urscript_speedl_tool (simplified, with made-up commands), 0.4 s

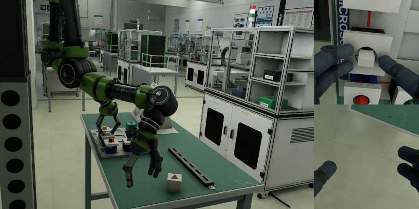R -17 402 710, 0 100 0, 68 0 73, 76, tips 0 -47 145, 12 46 147, -12 46 147. L -211 460 1222, -1 100 -1, 93 1 37, 29, tips 0 23 144, 12 -24 146, -12 -23 146. Base. Camera 530, 2 24 97, 100 -7 0

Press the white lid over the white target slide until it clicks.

right: speedl(in_tool([-0.003, 0.002, 0.002, 0.00, 0.00, 0.00]), a=5)
right: rq_move(101)
right: set_thumb([0.000, 0.000, 0.000])
right: set_index([0.000, 0.000, 0.000])
right: set_middle([0.000, 0.000, 0.000])
left: speedl(in_tool([-0.001, 0.001, -0.049, 0.00, 0.00, 0.00]), a=5)
left: rq_move(194)
left: set_thumb([0.000, 0.000, 0.000])
left: set_index([0.000, 0.000, 0.000])
left: set_middle([0.000, 0.000, 0.000])
set_base([0.000, 0.000, 0.000])
